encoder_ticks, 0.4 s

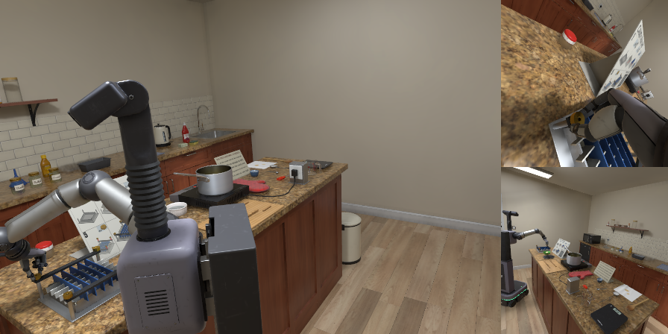R joints 122 43 32 78 -89 -85 128, 524 -385 92, 1 0 -100, -23 -97 0, 9, tips 12 24 105, 13 54 105, 6 37 53, -9 36 47. Torso joints 825. Base. Camera -100 666 657, -8 -96 -26, -99 11 -8
3437,2533,2415,2939,1033,1077,3509,9,12,24,105,13,54,105,6,37,53,-9,36,47,825,0,0,2048

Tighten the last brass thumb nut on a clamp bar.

3437,2535,2415,2937,1034,1079,3505,15,12,20,105,13,58,105,6,37,53,-9,35,47,825,0,0,2048
